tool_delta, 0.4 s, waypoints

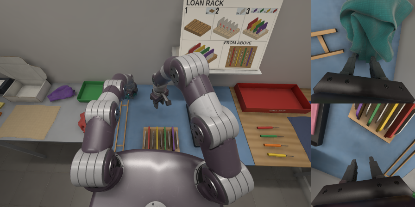R 21 705 447, 0 100 1, -76 0 -64, 37. L -172 856 627, 1 98 18, 33 -17 93, 41. Base. Head 5 57. Camera 1676, 0 84 54, 100 0 0

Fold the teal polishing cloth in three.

R500500500 L500500504 B500500500 E501500
